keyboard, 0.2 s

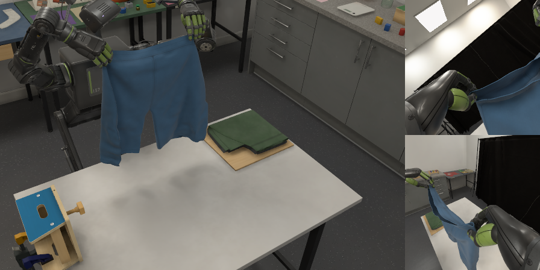R -292 722 1330, 29 83 48, 90 -6 -44, 0, tips 17 45 122, 21 59 126, 4 55 124, -12 52 122, -27 54 109. L -7 728 1516, 18 80 -58, -22 60 77, 0, tips 16 -48 121, 23 -60 126, 4 -54 124, -12 -51 122, -27 -53 109. Base. Camera 1315, 3 62 79, 100 -5 0

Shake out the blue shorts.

-
